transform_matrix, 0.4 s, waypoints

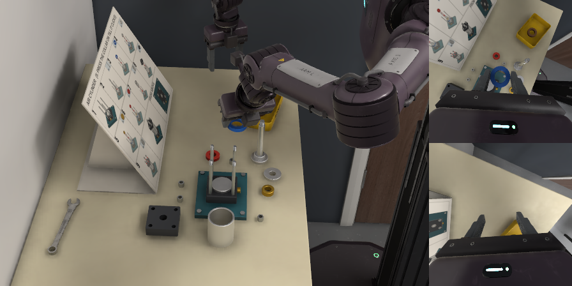R 448 -284 935, 0 0 -100, -91 -43 0, 70. L 410 111 1048, 19 -49 -85, -94 -35 -1, 45. Base. Camera 424 1305 1995, 2 -76 -65, -100 -4 2
right matrix: 0.425 -0.905 0.002 0.448 -0.905 -0.425 0.001 -0.284 0.000 -0.002 -1.000 0.935; gripper: 0.070
left matrix: 0.292 -0.937 0.189 0.410 -0.797 -0.348 -0.493 0.111 0.528 -0.007 -0.849 1.048; gripper: 0.045
base: 0.000 0.000 0.000

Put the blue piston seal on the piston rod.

right matrix: 0.425 -0.905 0.002 0.448 -0.905 -0.425 0.001 -0.284 0.000 -0.002 -1.000 0.934
left matrix: 0.240 -0.959 0.152 0.358 -0.814 -0.284 -0.507 0.031 0.529 -0.002 -0.848 1.031; gripper: 0.044
